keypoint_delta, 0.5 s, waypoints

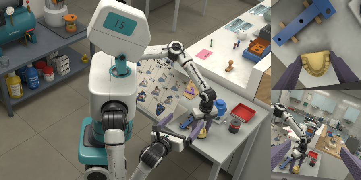R 253 971 979, 57 7 82, 81 -23 -55, 128. L 424 1354 1286, 0 100 0, 96 0 28, 69. Base. Camera 2218, 3 64 77, 100 -5 0

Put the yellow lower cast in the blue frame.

R500500500 L513355515492501494510501503 B500500500
